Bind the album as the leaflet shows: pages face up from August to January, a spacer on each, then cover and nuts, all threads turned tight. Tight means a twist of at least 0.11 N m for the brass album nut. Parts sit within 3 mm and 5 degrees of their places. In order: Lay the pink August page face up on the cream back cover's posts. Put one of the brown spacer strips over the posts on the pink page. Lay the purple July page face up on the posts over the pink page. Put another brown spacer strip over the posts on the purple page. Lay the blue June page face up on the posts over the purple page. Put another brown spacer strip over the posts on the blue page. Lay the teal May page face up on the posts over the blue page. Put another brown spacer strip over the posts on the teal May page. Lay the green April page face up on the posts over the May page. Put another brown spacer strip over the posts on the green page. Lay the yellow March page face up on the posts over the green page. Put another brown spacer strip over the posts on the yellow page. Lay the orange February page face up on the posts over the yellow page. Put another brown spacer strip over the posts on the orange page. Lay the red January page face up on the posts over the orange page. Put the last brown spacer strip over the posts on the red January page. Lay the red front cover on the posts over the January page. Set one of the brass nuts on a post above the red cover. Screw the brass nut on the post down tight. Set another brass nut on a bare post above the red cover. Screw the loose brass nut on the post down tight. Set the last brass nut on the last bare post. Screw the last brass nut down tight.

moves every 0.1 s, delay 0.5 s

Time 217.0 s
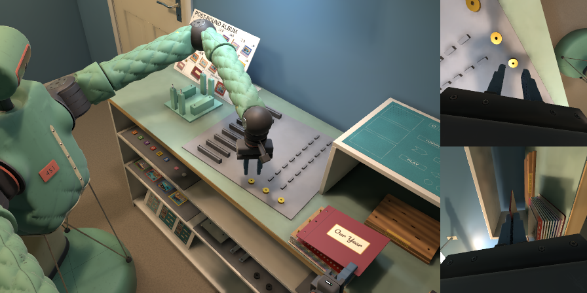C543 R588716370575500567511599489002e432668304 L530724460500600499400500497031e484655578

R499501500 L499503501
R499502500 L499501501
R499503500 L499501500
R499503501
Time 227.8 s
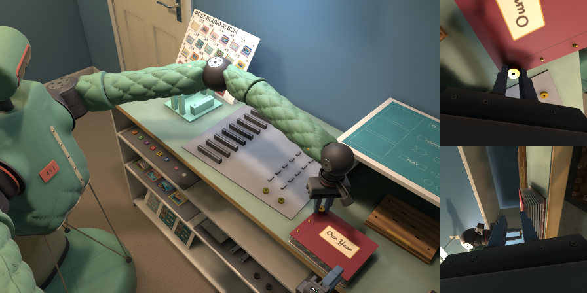C543 R580722369575499567507599493026e426672299 L580725422500600500400500504021e499662521

L498498501500555501500e502511487
L498498501500554500500
L499498501500554500500
L499498501500553500500
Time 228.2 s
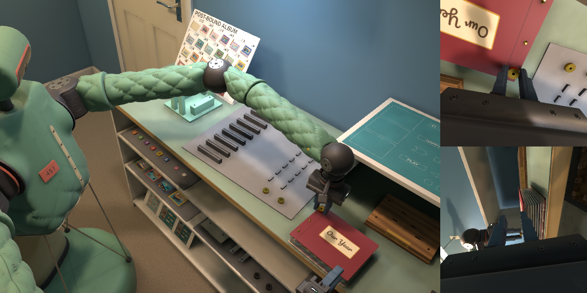C543 R580722369575499567507599493026e426672299 L580725422500600500431500572021e499665522

L499498501500551500510
L499498501500533500509
L499498500500513500500
hold
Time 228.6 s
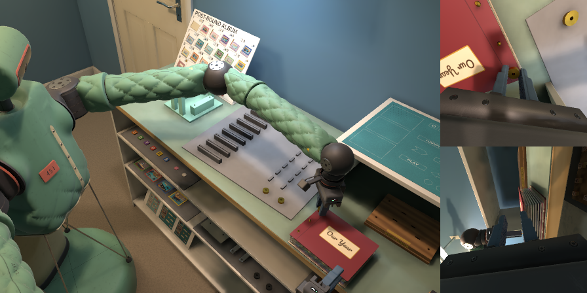C543 R580722369574499567507599493026e426672299 L580725422500600500503500600021e500667522

L499499501500496500500
L499499502500477500500
L499499502500458500500e500500488
L499498501500448500500
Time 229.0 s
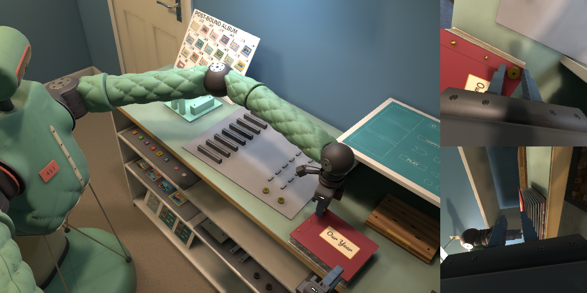C543 R580722369575499567507599493026e426672299 L580725422500600500557500582030e500669522

L499497501500446500500
L499498501499445500500
L499498501499446499500
L499498501500446499500
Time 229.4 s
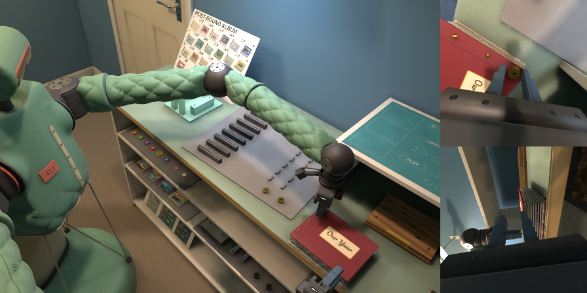C543 R580722369575499567507599493026e426672299 L580725422500600500539500592030e500669521

L499498501500445500500
L499499501500445500500e500501487
L499499501500446500500
L499498501500446500500
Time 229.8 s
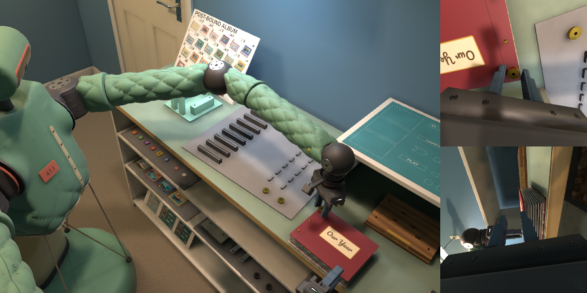C543 R580722369575499567507599493026e426672299 L580725422500600500464500593030e500666521

L499498501500446500500
L499498502500446499500
L499498501500445499500e500499487
L499498502500445500500
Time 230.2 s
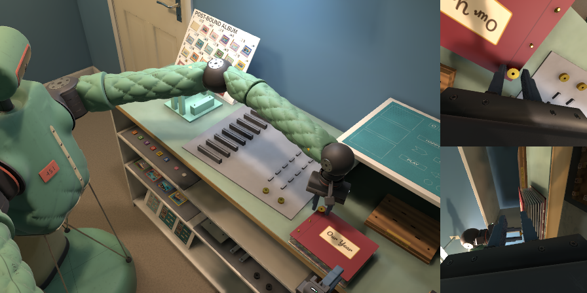C543 R580722369575499567507599493026e426672299 L580725422500600500408500540030e499664521

L499498501500449500500
L499498502500468500500
L499498501
hold
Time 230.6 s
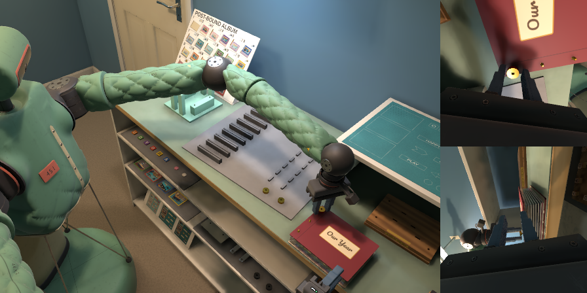C543 R580722369574499567507599493026e426672299 L580725422500600500407500464030e499662521

L499499501500500500470
hold
hold
hold
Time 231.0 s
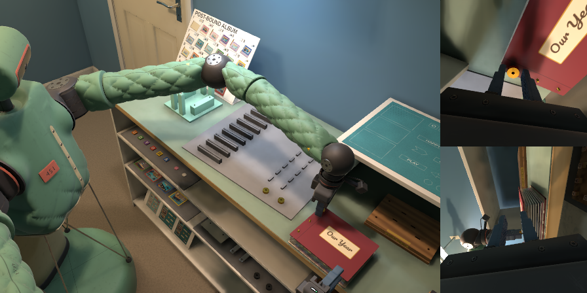C543 R580722369574499567507599493026e426672299 L580725422500600500443500418030e498659520

hold
hold
L499498501500504499500
L499498501500522500500
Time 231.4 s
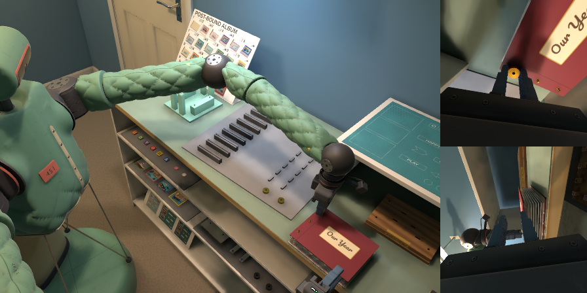C543 R580722369574499567507599493026e426672299 L580725422500600500443500418021e498659520

L499498501500541500500
L499498501500552500500
L499498501499554500500e503513491
L499498501499554500500
L498498501500554500500
L498498501500555500500
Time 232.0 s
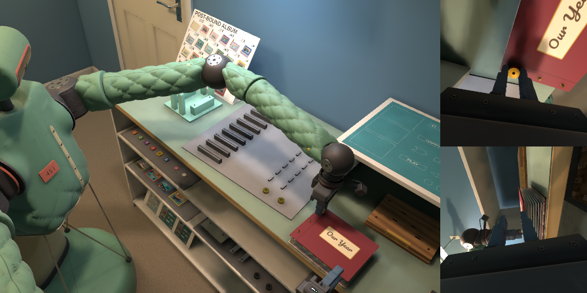C543 R580722369575499567507599493026e426672299 L580725422500600501427500432021e498659520

L498498501500554501500
L499498501500554501500
L499498501500553501500
L499498501500554501500e501512488
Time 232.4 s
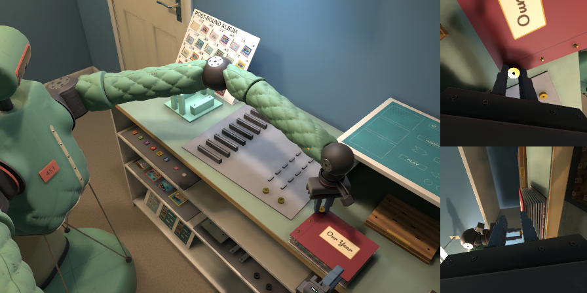C543 R580722369575499567507599493026e426671299 L580725422500600500400500503021e499662521

L499498501500554500500
L499498501500554500500
L499498501500554501500
L499498501500554501500
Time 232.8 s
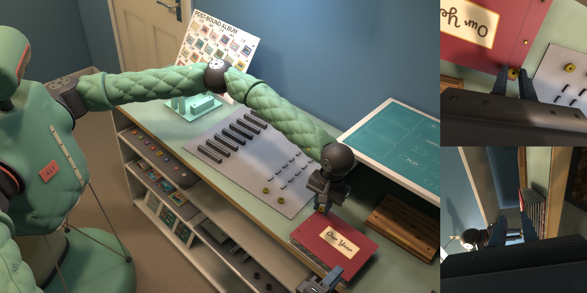C543 R580722369575499567507599493026e426671299 L580725422500600500431500573021e499665521

L499498501500551500510e501508488
L499498502500533500500
hold
hold
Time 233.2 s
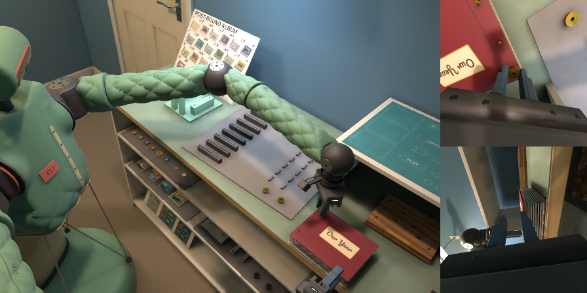C543 R580722369575499567507599493026e426672299 L580725422500600500503500600021e500667522

L499499501500496500500
L499499501500478500500
L499499501500459500500
L499498501500448499500
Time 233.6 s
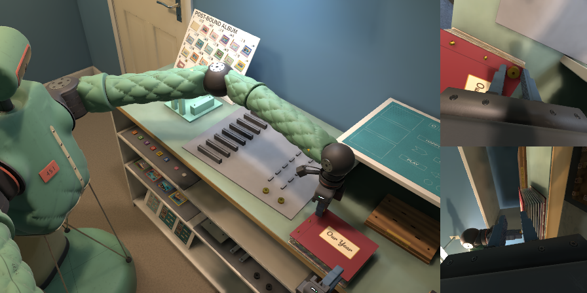C543 R580722369574499567507599493026e426672299 L580725422499600500557500582031e500668521

L498498501500447499500
L498498501500445500500
L499498501499446500500e501501488
L500498501500446499500
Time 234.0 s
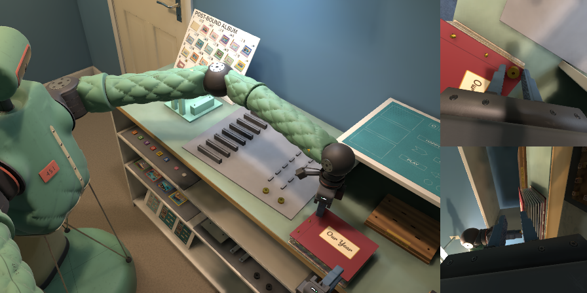C543 R580722369574499567507599493026e426672299 L580725422499600501539500592031e500668521

L499498501500446499500
L498499501500446500500
L499499501500446500500
L499498501500446500500e500500487
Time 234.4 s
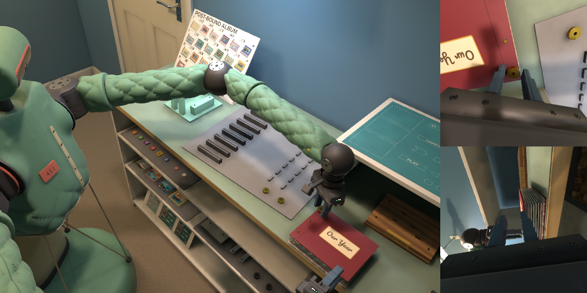C543 R580722369575499567507599493026e426672299 L580725422499600500463499593031e500667521

L499498501500446499500
L499497501500445499500
L499499501500446500500
L499499502500446500500
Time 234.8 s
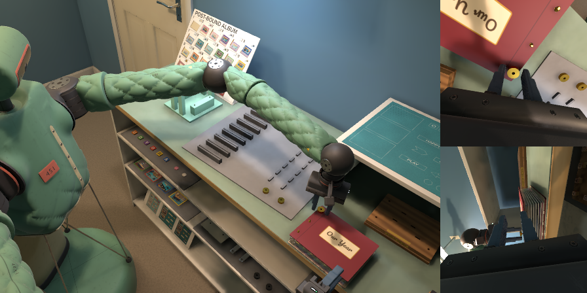C543 R580722369575499567507599493026e426672299 L580725422500600500408500539031e499664521

L499499501500450499500
L499498501500468499500e500502488
hold
hold
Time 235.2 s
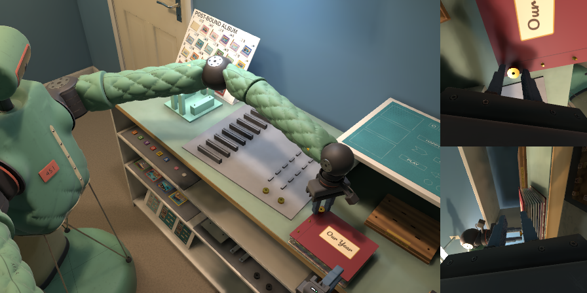C543 R580722369574499567507599493026e426671299 L580725422500600500407500463031e499661521

L499498502500500500469
hold
hold
hold
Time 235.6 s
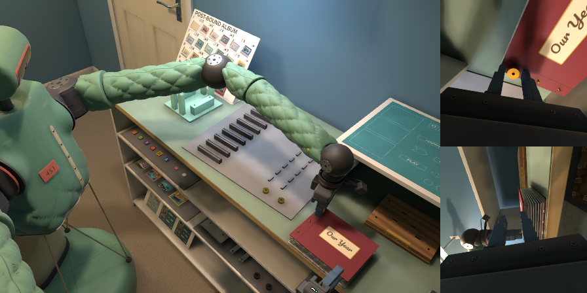C543 R580722369574499567507599493026e426672299 L580725422500600501443501418031e498659520

hold
hold
hold
hold
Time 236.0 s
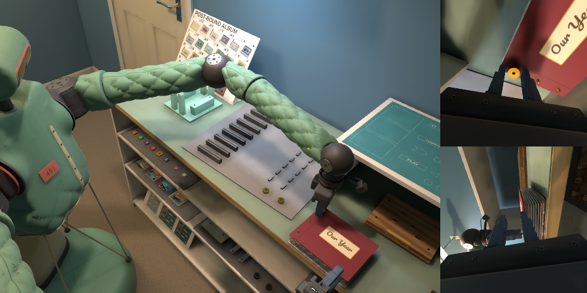C543 R580722369575499567507599493026e426672299 L580725422500600501443501418021e498659520

hold
L499499501500522500500
L499499501500544501500
L499499501500555501500
L499499501499554500500
L499499501499554500500e503512490
L499499501500554501500
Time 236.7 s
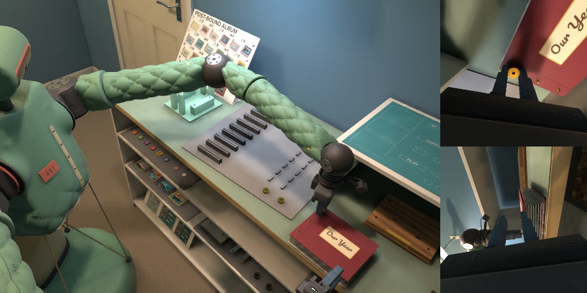C543 R580722369574499567507599493026e426672299 L580725422500600501441501419021e498659520

L499499501500555501500
L499499501500554501500
L499499501500555501500
L499499501500555500500
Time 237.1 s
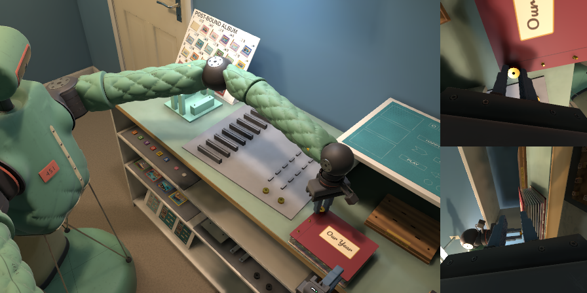C543 R580722369574499567507599493026e426672299 L580725422501600500401501483021e499662521

L499499501500555501500
L499499501500555501500
L499499501500555500500e502509488
L499499501500554500500
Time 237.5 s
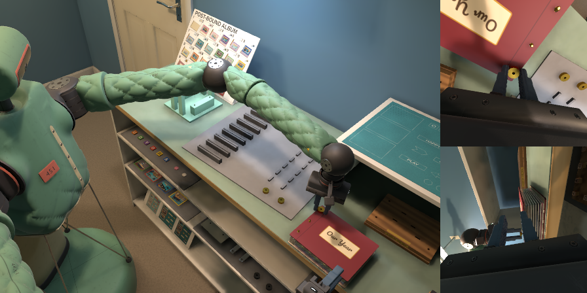C543 R580722369575499567507599493026e426672299 L580725422500600500418500558021e499664521

L499499501500555500500
L499499501500550501510
L499499501500533501500
L499499501500512500500
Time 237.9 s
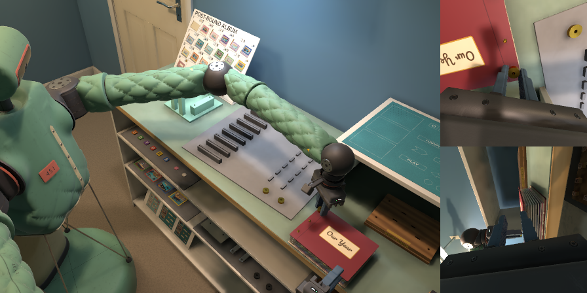C543 R580722369574499567507599493026e426672299 L580725422500600500483500599021e500667521

hold
L498498501500496500500
L498498501500478500500
L499498501500458500500
